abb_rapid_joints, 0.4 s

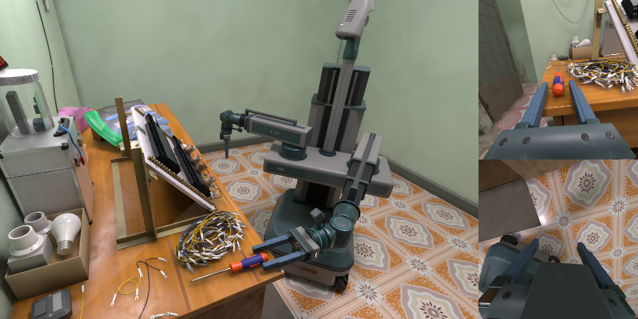R joints 103 3 17 0 -90 -38, -43 -579 531, 0 0 -100, -91 -42 0, 80. L joints -11 123 117 89 -37 90, 838 -130 768, 67 -74 -1, -74 -67 -1, 43. Torso joints 280. Camera 1267 -57 1274, -83 -28 -49, -34 94 4
T_ROB_R: MoveAbsJ [102.8,2.8,16.7,-0.1,-90.1,-37.5], vmax, fine, tool0;
T_ROB_R: g_MoveTo 80.0;
T_ROB_L: MoveAbsJ [-11.0,122.8,117.3,89.4,-36.8,90.1], vmax, fine, tool0;
T_ROB_L: g_MoveTo 42.9;
Set_torso [280.3];

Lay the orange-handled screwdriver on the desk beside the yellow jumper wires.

T_ROB_L: MoveAbsJ [-6.8,94.7,89.3,89.3,-41.1,90.2], vmax, fine, tool0;
T_ROB_L: g_MoveTo 79.9;
